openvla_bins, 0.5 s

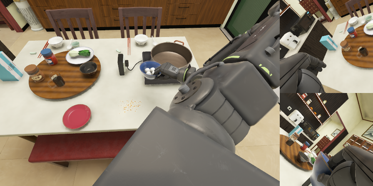R 78 -79 629, -49 19 85, -69 -68 -25, 0, tips 17 36 103, 18 47 105, 6 40 103, -10 38 101, -22 41 91. L -407 -55 341, 0 59 80, 80 49 -36, 81, tips 13 10 103, 18 -89 104, 3 -90 105, -11 -90 102, -24 -88 86. Camera 688, 0 -59 -81

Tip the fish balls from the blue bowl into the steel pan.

182 66 171 152 174 145 0 128 128 128 128 128 128 128 128 128 128 128 128 128 128 128 128 128 128 128 128 128 255 128 128 128 128 128 128 128 128 128 128 128 128 128 128 128
